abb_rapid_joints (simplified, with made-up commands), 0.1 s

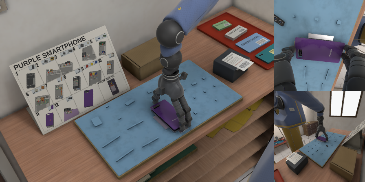R joints 98 22 -114 118 -67 -3 8, 602 -11 50, 0 3 -100, -100 6 0, 151, tips 0 -87 177, 15 86 178, -15 85 178. Torso joints 702. Camera -46 645 1034, 58 -45 -68, -67 -74 -8
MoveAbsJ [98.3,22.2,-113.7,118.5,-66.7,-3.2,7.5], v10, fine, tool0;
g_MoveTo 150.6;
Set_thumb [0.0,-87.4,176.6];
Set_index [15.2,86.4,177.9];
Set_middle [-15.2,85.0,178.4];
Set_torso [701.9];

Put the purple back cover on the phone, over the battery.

MoveAbsJ [98.1,22.2,-113.8,118.5,-66.7,-3.6,7.8], v10, fine, tool0;
g_MoveTo 135.6;
Set_thumb [0.0,-81.6,178.4];
Set_index [15.2,80.9,179.7];
Set_middle [-15.2,80.7,179.8];
